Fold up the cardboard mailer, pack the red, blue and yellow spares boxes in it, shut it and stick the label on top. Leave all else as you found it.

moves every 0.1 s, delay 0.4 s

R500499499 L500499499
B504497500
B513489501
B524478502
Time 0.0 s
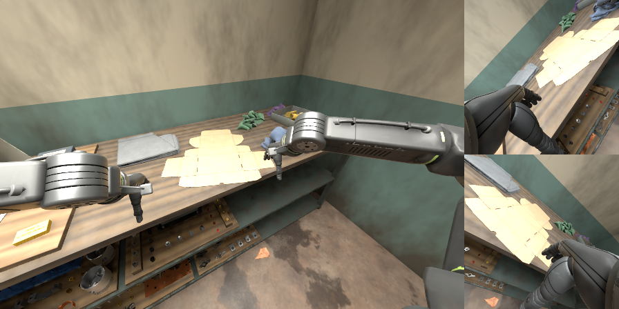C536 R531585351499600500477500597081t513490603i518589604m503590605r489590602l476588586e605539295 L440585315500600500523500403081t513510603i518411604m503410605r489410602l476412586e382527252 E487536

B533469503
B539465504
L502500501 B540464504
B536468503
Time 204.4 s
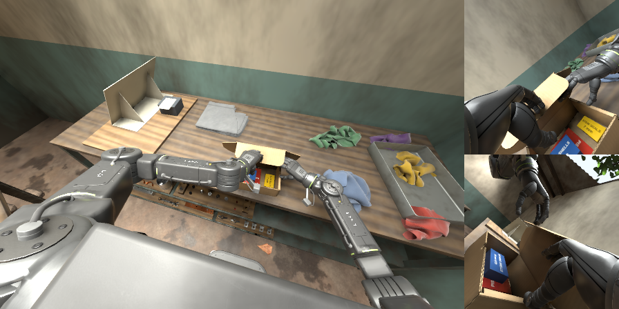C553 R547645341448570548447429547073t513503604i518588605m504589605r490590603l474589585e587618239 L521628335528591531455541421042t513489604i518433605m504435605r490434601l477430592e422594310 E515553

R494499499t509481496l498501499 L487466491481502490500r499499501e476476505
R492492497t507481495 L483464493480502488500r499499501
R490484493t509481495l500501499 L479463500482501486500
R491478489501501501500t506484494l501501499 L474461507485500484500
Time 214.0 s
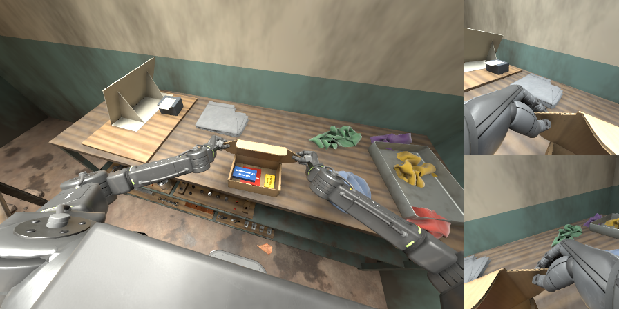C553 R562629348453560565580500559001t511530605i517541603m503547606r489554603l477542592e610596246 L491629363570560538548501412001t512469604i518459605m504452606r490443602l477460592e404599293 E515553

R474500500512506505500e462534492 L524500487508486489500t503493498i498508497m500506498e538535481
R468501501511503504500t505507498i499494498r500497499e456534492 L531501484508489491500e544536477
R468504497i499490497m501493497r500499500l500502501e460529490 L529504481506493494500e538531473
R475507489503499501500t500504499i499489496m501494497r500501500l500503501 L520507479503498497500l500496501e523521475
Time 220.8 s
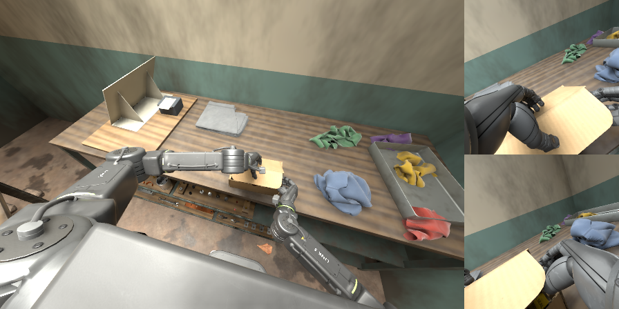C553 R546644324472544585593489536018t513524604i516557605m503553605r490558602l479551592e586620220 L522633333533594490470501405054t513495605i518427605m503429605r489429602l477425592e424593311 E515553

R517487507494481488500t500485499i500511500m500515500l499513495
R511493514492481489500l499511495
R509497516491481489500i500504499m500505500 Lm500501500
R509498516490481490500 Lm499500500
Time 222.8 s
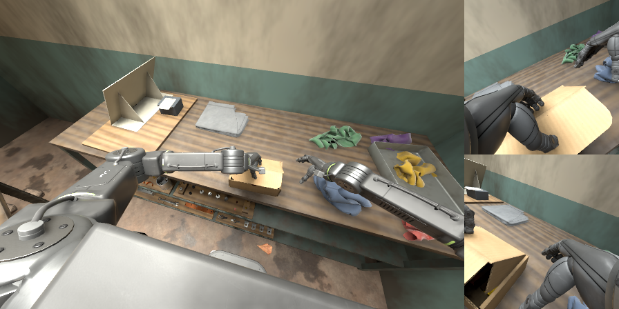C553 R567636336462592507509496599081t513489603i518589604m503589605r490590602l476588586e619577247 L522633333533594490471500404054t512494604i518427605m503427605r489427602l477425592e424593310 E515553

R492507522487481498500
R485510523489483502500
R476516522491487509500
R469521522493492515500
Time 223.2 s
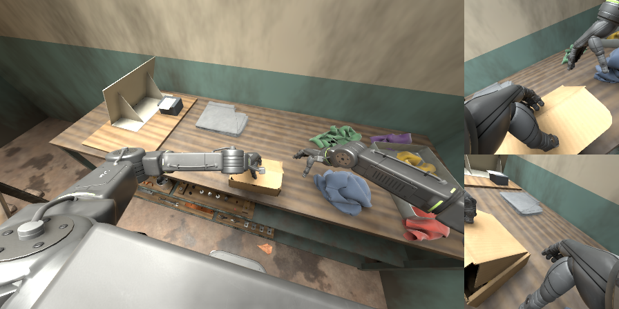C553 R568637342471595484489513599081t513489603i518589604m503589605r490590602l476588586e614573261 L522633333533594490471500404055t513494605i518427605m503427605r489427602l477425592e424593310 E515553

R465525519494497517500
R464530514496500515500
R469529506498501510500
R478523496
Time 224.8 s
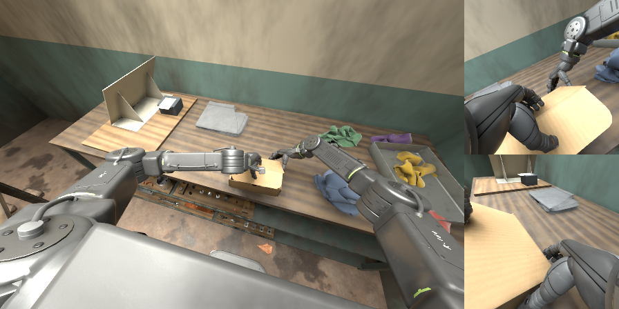C553 R549656353459581459461526589081t514487603i518589604m503589605r490590602l476588586e586588282 L522633333533594490470500404055t512495604i518427605m503427605r489427602l477425592e424593310 E515553

R500506498t495506501 L499505496521508499500
R500506497 L499508497522506497500
Rt493508502 L499510498522504495500t498499499e492514485
R499505497 L500514503520503494500
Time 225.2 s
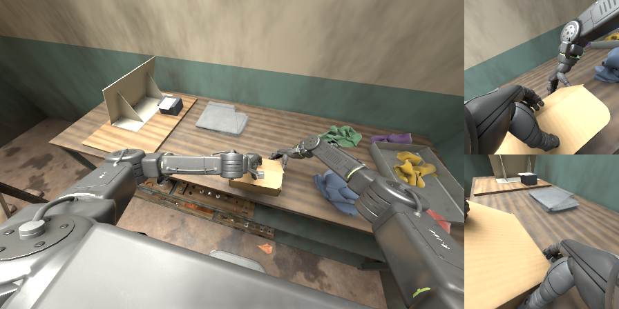C553 R549656353459581458461526589081t515487602i518589604m503589605r490590602l476588586e585588283 L522633333533594498466510406055t514495605i518427605m503427605r489427602l477425592e423594310 E515553

Rt491509502 L502517510516501494500
Rt491510502 L503518516506497497500t498499500
Rt490511502 L503516519496493501500
L502515516490491504500t497499500
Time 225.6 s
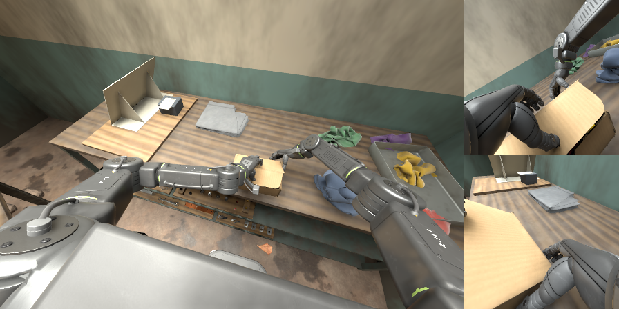C553 R549657354459581458461527588081t516486602i518589604m503589605r490590602l476588586e584588284 L522636333536591519461534414055t514494605i518427605m503427605r489427602l477425592e421598306 E515553

Rt490512502 L501516511488492505500
L499517500491494504500t497497500
Rt490513502 L497517492494497503500
Rt490514502 L497514490t498494501
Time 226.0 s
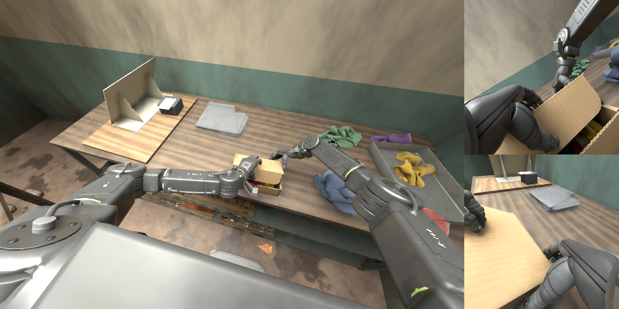C553 R549657354460581458461527588081t515486602i518589604m503589605r490590602l476588586e584588284 L523642339536590524466537414056t513496604i518427605m503427605r489427602l477425592e423601304 E515553

R500506498t489513502 Lt500494501i499503501m499502501r499500500l500502500
L499505497t501490500i499505500m499504500r500501500l500505500
Rt488511501 Lt501488500i500507500r500501500
Lt501489500m499506500
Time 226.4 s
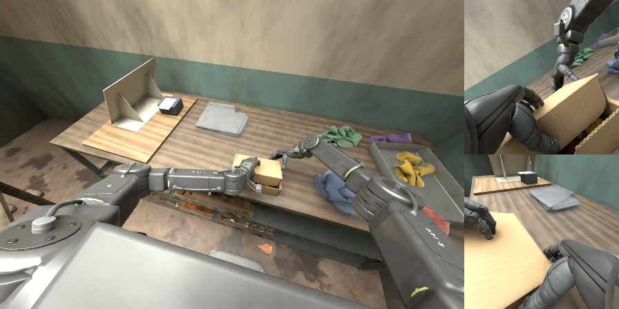C553 R549657354460581457461527588081t515487602i518589604m503589605r490590602l476588586e584588284 L522646338532593519469529410061t511498604i518426605m504423605r490424602l477425592e425602304 E515553

Rt487510501 Lm499507500r500502500
Rt487510500 Lt501491500
Rt487509500 L500503498
Rt486508500 L498503492r500503500e499499501
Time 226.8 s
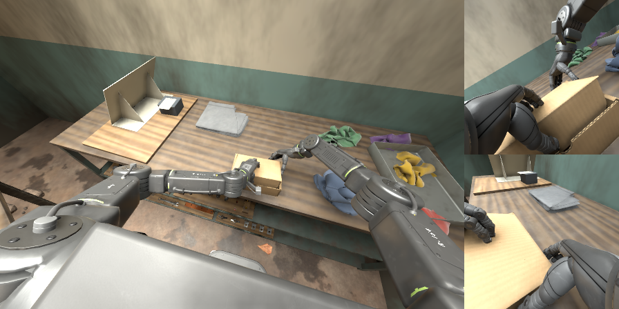C553 R549657354460581457462527588081t514487602i518589604m503589605r490590602l476588586e584588285 L522647338532593519469529410061t512497604i518426605m504420605r490422602l477430592e425603304 E515553

L497503485498500501500
L497504483493500502500m500508500
L498506485488500504500t499494500
Rt489511501 L499508491484500505500t500497500m500505500
L500510494482500506500t500506500i500496500m500506500r499504500l500495500
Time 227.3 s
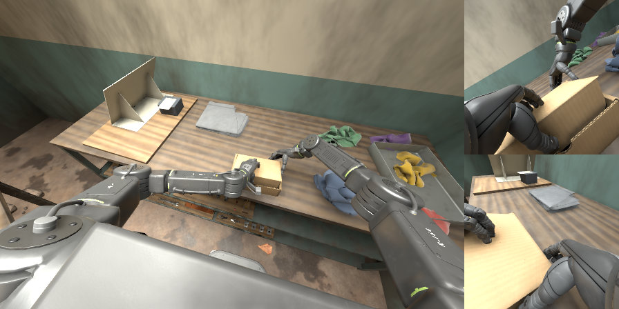C553 R549657354460581457462527588081t514487602i518589604m503589605r490590602l476588586e584588284 L522647337532593519469529410060t512495604i518426605m504420605r490422602l477430592e425603303 E515553

Rt502505501 L500515495483500506500m500508500
R500500499500500500500t504503501 L500500500500500500500i499496500m499511501r499507501
Rt506502501 Lt500502500m499514502
Rt508501502 Lm499515501r499510502
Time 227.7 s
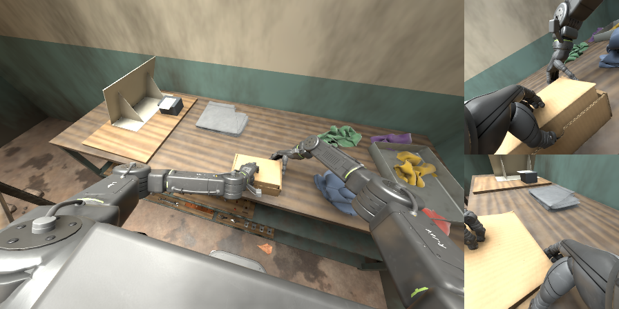C553 R549658353460581458462527588081t501491601i518589604m503589605r490590602l476588586e584588283 L521648333529595510468520407050t512488604i518430605m504421605r490423602l477430592e425602304 E515553

Li500501500m500513500r500507501
Rt506502501 Lm500512500
R498498498 Lr500505500
Rt506501501 L499506495495500500500r500502500
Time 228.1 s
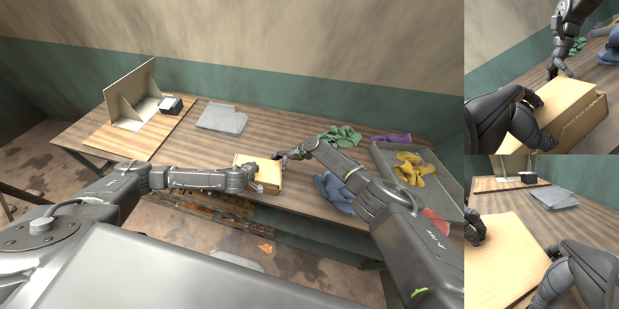C553 R549658353459581458461526588081t503492601i518589604m503589605r490590602l476588586e584589283 L521647333527596507468516407057t512494604i517426605m503423605r489426602l477425592e425602304 E515553

Rt503501501 L500512492490500502500
Rt506501501 L500518491486501503500m500506499r501500500
Rt503501501 L500524491485501504500m500507500
R499500500t506501501 L500526492486501503500r500502501
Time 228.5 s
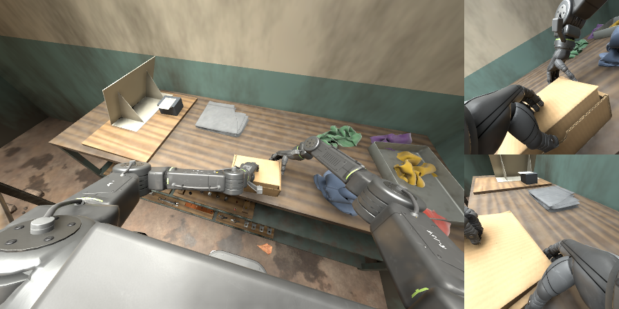C553 R549658353459581458461526588081t506493602i518589604m503589605r490590602l476588586e584589283 L521647333527596508468516407054t512494604i517427605m503429605r489430603l477425592e425602304 E515553

Rt503501501
R501501501t506501501 L501501502500500500500m499512502
Rt503502501 Lm499513503r499505503
Rt506501501 Lm499513502r499505502
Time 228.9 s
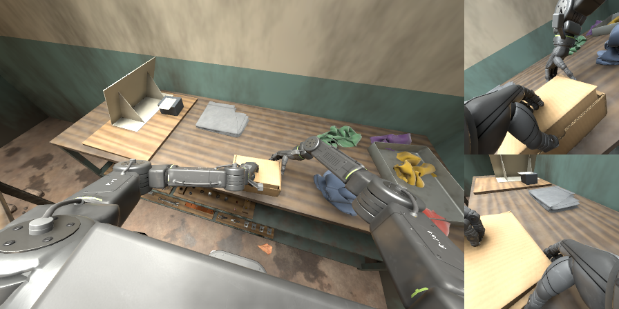C553 R549658353460582459461526589081t507493602i518589604m503589605r490590602l476588586e585589284 L521647333526597500468509406056t512494604i517427605m504425604r490426601l477425592e426601306 E515553

Rt502502501 Lm499509501
Rt501503501 Lr500499500
L499502495m500506501r500497499
R501497498t503502501 L498495491498499494500m500506500
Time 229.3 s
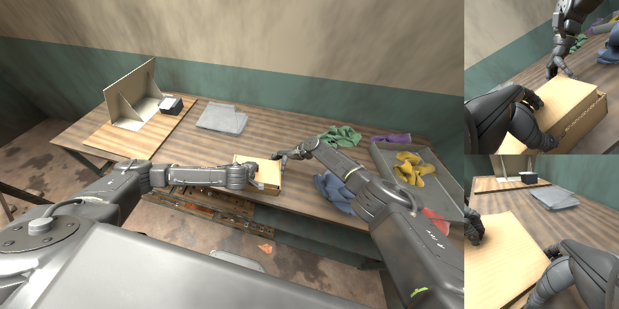C553 R549658353459581458461526588081t509491602i518589604m503589605r490590602l476588586e584589283 L521647333525597502469510406054t512494604i517427605m503430605r489429603l477425592e426601306 E515553

R503494498500500500500 L496484484500498488500m500506500
R504490499 L494471479499500487500m500505499
R503486500t501502501 L491461476498502491500m500496499e479489499
R501484502500501500500 L489455475496506496500m500493499e481480506
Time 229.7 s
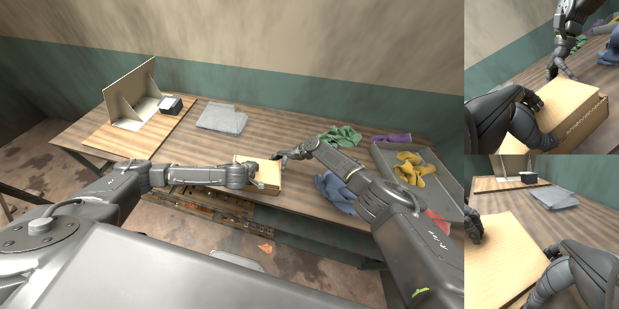C553 R549658353459581458461526588081t508492602i518589604m503589605r490590602l476588586e585589283 L521646333525597501469509405054t512494604i517427605m503429606r489428603l477425592e426600306 E515553

R501484503t500498501 L489454476495509498500e483476510
R497493501t502496500 L491464482496508500500m500496500e487480508
R493505498t500496500 L495479488498506500500e492487506
R493513496t502498500 L498490494e497494503
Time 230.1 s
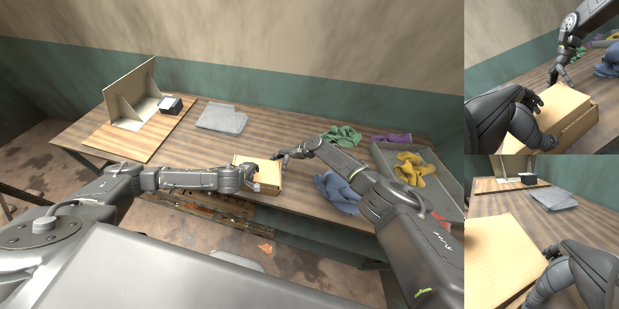C553 R550655353459581458461526588081t511493603i518589604m503589605r490590602l476588586e587587282 L519638327536593500470512405052t512494604i517427605m503434606r489427602l477425592e420600303 E515553

R496515495t501499500
R498511497
hold
hold
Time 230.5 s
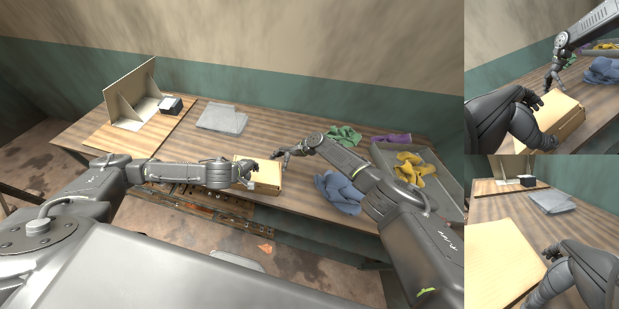C553 R550653354459581459462526589081t511491603i518589604m503589605r490590602l476588586e587586282 L516626320537593493463508408055t512494604i517427605m503427605r489427602l477425592e415594305 E515553

hold
Rt499505502
hold
Rt499506502
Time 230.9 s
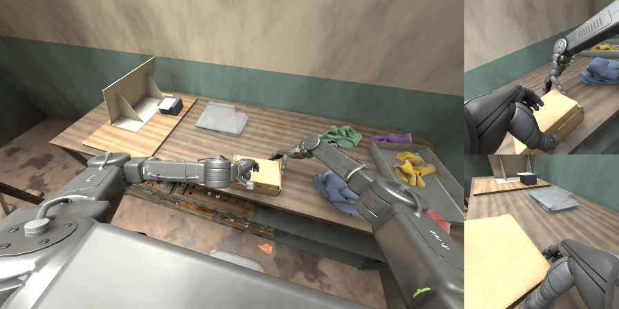C553 R549657353459581458462526589081t513487602i518589604m503589605r490590602l476588586e585588283 L516625320537592492462508408055t512494604i517427605m503427605r489427602l477425592e415593306 E515553

Rt499507502 L499500499
Rt499507502
Rt499508502
Rt498508503
Rt498509503
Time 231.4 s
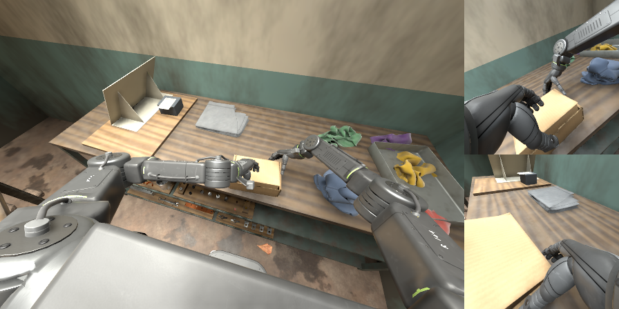C553 R549657353459581458462527589081t513486602i518589604m503589605r490590602l476588586e585588283 L516625320537592492462508408055t512494604i517427605m503427605r489427602l477425592e415593306 E515553

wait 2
R499497498t498510503 L500510500508500500500
R499493498 L501521501516501500500
R499491498t498510503 L503531502521500500500
R499491499 L504536504523498499500
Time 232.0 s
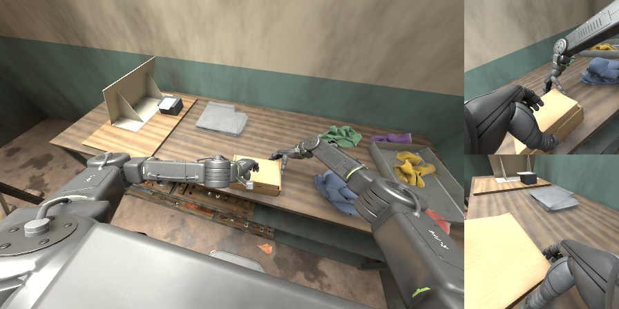C553 R549657353459581458462527588081t513487602i518589604m503589605r490590602l476588586e585588283 L516625320537592492462508408055t512494604i517427605m503427605r489427602l477425592e415593306 E515553

R498493499 L505538508522495498500e509527479
R497496499t500502501 L504538513520492497500
R497501499t501495499 L504531516515491497500
R497505499t502493498 L503523516509491497500
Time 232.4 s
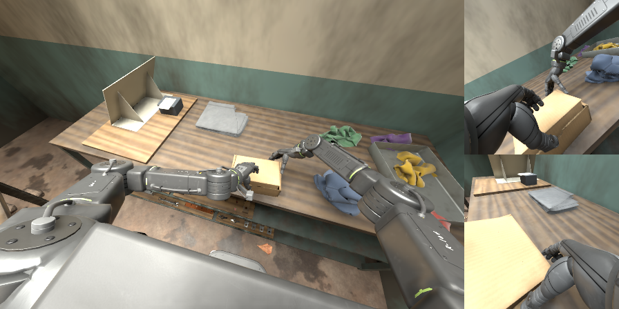C553 R549655353459581458462526589081t511493604i518589604m503589605r490590602l476588586e586587282 L517632322537592508461523411055t512494604i517427605m503427605r489427602l477425592e415598303 E515553

R498510499t503492498 L502513514505494498500
R499512499t501496499 L501506511
R499510499 L502502510
L502499510
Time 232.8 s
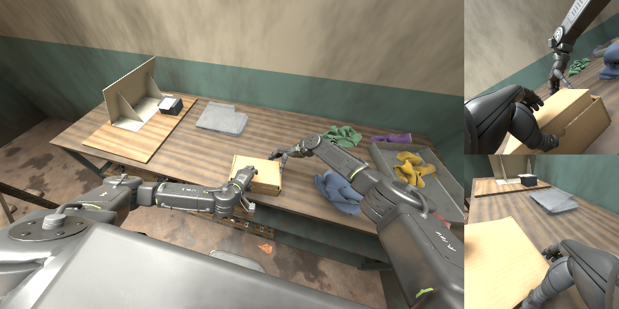C553 R548654353459581459462526589081t511495605i518589604m503589605r490590602l476588586e587587282 L518644327538587531470543415055t512494604i517427605m503427605r489427602l477425592e418606296 E515553

L502494508
Rt496505501 L501488505
Rt495506502 L501484503e500493509
Rt494507502 L500482504
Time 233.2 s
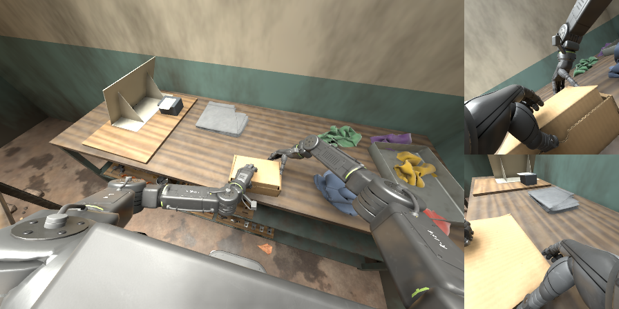C553 R548657354459581458462526589081t516486602i518589604m503589605r490590602l476588586e584588283 L519647332538586534474546415055t512494604i517427605m503427605r489427602l477425592e421609294 E515553

Rt493507502 L501482505
Rt493508502 L501483506t500497500
Rt492508502 L502483507
Rt492509502 L502483507t500496500
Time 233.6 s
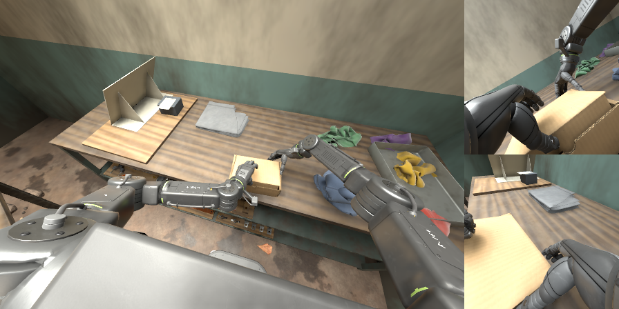C553 R548657354459581458462527588081t516486602i518589604m503589605r490590602l476588586e584588284 L519643334538586534474546415057t512496604i517427605m503427605r489427602l477425592e421607296 E515553

R500504497t492510502 L500483504498499497500
L498481500496500495500t500495500
Rt491511503 L496480491493501493500t500495500
L494477483491503493500t500499500
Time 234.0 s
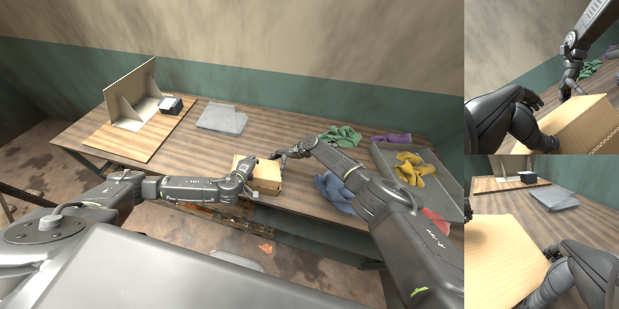C553 R548657354459581458462527588081t515486602i518589604m503589605r490590602l476588586e584588284 L520637336538586534474546415057t512497604i517427605m503427605r489427602l477425592e421605299 E515553

Rt490512503 L494475473492507495500t500501500e483486503
Rt490513503 L494475469495511499500t500502500
L497482476
Rt490513503 L499491487499506501500
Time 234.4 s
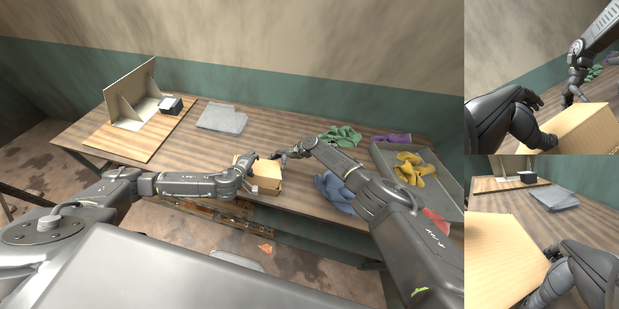C553 R548657354459581457462527588081t515486602i518589604m503589605r490590602l476588586e584588284 L519631335543585530476542413053t513492604i517427605m503427605r489427602l477425592e419603300 E515553

Rt490514503
hold
Rt489514503
Rt489515503
